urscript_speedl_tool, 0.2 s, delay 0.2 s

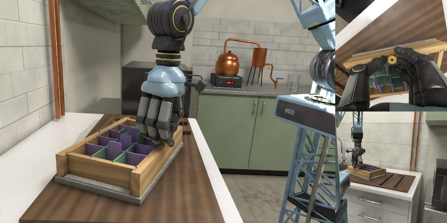R 4 221 589, 0 100 0, -55 0 -83, 23, tips 0 -22 176, 30 16 176, 0 24 179, -30 17 177. Camera 331, 2 26 96, 100 -6 0

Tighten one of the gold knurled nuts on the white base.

speedl(in_tool([0.000, 0.000, 0.000, 0.00, 0.00, 0.03]), a=5)
rq_move(213)
set_thumb([0.000, -0.008, 0.003])
set_index([0.000, 0.009, 0.000])
set_middle([0.000, 0.010, 0.003])
set_ring([0.000, 0.009, 0.000])
